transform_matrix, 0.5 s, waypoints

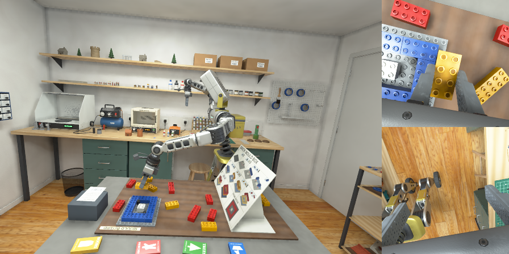R 297 -358 1283, 0 0 -100, 0 -100 0, 110. L 532 474 912, 35 -2 -94, -2 -100 1, 30. Base. Camera 373 1304 1379, -8 -98 -18, -100 7 7
right matrix: 1.000 0.000 0.001 0.297 0.000 -1.000 -0.001 -0.358 0.001 0.001 -1.000 1.283; gripper: 0.110
left matrix: 0.937 -0.023 0.348 0.532 -0.018 -1.000 -0.018 0.474 0.348 0.011 -0.937 0.912; gripper: 0.030
base: 0.000 0.000 0.000

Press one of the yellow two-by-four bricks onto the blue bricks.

right matrix: 1.000 0.000 0.000 0.297 0.000 -1.000 -0.001 -0.358 0.000 0.001 -1.000 1.283
left matrix: 0.939 -0.030 0.343 0.544 -0.027 -1.000 -0.012 0.506 0.343 0.002 -0.939 0.904; gripper: 0.001
